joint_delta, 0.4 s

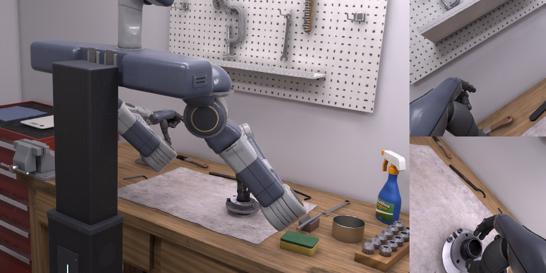R joints 56 42 -92 116 21 -79 38, 440 -114 75, 0 -1 -100, 97 24 0, 46, tips 15 16 124, 23 77 126, 6 77 125, -10 40 66, -22 40 59. L joints -24 46 80 94 27 -79 -70, 601 300 162, 58 -22 -78, -79 10 -61, 69, tips 15 10 123, 15 -104 124, 6 -43 75, -10 -41 67, -21 -39 59. Torso joints 679. Base. Camera -932 -956 677, 78 57 -26, 60 -80 4

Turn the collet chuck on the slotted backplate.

R525507485494529539457474t500507500i500492500m500492500l500500500 L500501499501499500501501t500500500i500500500m500500500l500500500 B500500500
